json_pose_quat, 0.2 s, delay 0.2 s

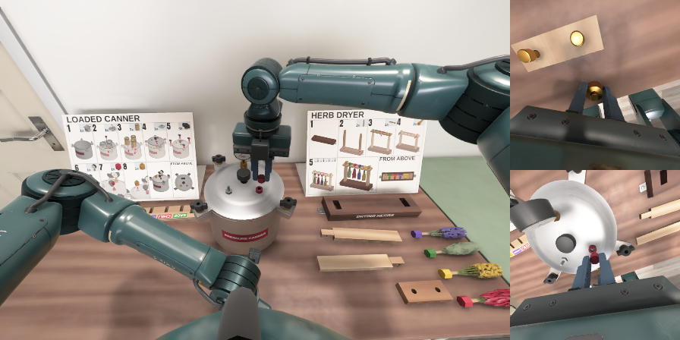R 466 -39 247, 1 -1 -100, -19 -98 0, 16. L 242 16 24, 0 0 -100, -57 -82 0, 29. Base. Camera 113 -4 568, 75 -4 -65, -6 -100 0
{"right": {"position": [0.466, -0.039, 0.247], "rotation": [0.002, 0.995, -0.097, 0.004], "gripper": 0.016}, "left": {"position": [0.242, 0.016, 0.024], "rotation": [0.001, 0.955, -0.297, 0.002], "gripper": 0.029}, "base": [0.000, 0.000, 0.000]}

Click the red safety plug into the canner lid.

{"right": {"position": [0.469, -0.034, 0.238], "rotation": [0.003, 0.996, -0.093, 0.008], "gripper": 0.000}, "left": {"position": [0.243, 0.016, 0.021], "rotation": [0.000, 0.955, -0.296, 0.002], "gripper": 0.001}}
